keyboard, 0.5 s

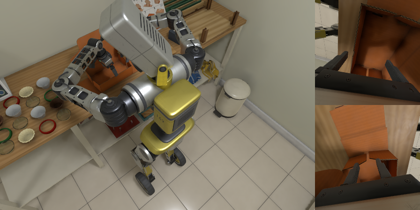R -196 927 969, -9 99 -6, 65 1 -76, 49. L -273 909 852, 17 98 11, -70 4 71, 110. Base. Camera 1007, 1 84 55, 100 -2 0

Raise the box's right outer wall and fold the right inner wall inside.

R> z2 L> a64 r12 s37 k3 q46 j3 x50
